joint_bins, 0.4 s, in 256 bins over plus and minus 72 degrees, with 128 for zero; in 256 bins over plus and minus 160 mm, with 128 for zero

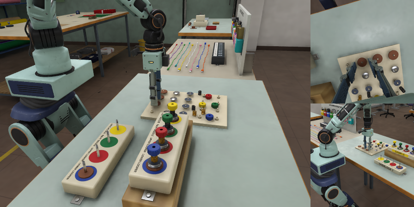R joints 46 43 62 120 -51 50 45, 443 22 908, 0 0 -100, -2 100 0, 46. Torso joints 369. Base. Camera 661 -720 1277, -26 85 -46, 96 27 -3

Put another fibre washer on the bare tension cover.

127 129 126 128 126 127 129 85 128 128 128 128
